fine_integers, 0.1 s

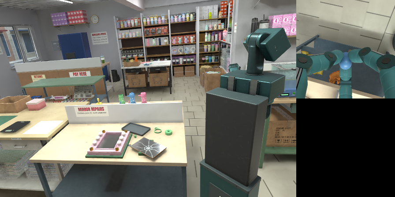R 627 413 291, 15 9 -98, -89 -42 -18, 10, tips 0 -13 150, 11 6 151, -13 7 151. Base. Camera -773 -351 827, 54 76 -35, 79 -60 -9
62651,41283,29064,-25150,15972,-1213,1002,0,-1256,15042,1118,646,15071,-1251,722,15077,0,0,0

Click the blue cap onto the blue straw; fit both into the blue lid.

62615,41407,29042,-25153,15971,-1229,3727,-100,1663,13119,-2983,-1155,11122,2946,-1476,10633,6408,322,1086
